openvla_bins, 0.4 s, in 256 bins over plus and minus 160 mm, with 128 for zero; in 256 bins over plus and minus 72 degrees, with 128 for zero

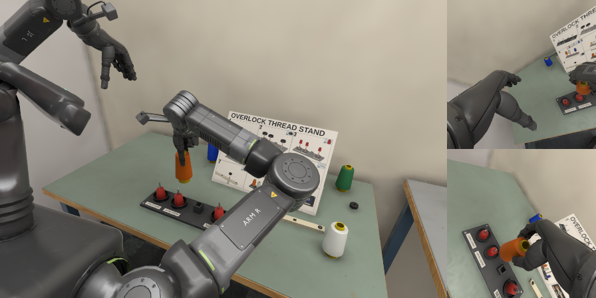R -131 27 763, -1 88 47, -11 -47 88, 39, tips 14 18 124, 23 73 126, 6 72 126, -10 43 56, -22 42 51. L -300 -198 685, -2 88 47, -32 44 -84, 96, tips 15 12 123, 21 -106 124, 4 -106 125, -13 -107 122, -28 -104 102. Base. Camera 1333, 1 -88 -47

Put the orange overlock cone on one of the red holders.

66 123 151 128 122 125 65 128 128 128 128 128 128 128 128 128 128 128 128 128 128 128 127 128 128 128 128 128 255 128 128 128 128 128 128 128 128 128 128 128 128 128 128 128 128 128 128
